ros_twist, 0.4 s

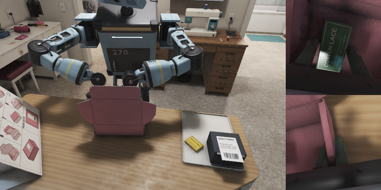R 538 -127 26, 61 -1 -80, -1 -100 1, 9. L 522 36 33, 24 1 -97, -1 -100 -1, 60. Base. Camera 1178 97 669, -80 -1 -59, -1 100 1

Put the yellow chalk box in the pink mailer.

right_twist: {linear: {x: 0.000, y: 0.000, z: 0.000}, angular: {x: 0.00, y: 0.00, z: 0.00}}
right_gripper: {position: 0.000}
left_twist: {linear: {x: -0.002, y: 0.000, z: 0.058}, angular: {x: 0.00, y: 0.00, z: 0.00}}
left_gripper: {position: 0.063}
cmd_vel: {linear: {x: 0.000, y: 0.000}, angular: {z: 0.000}}
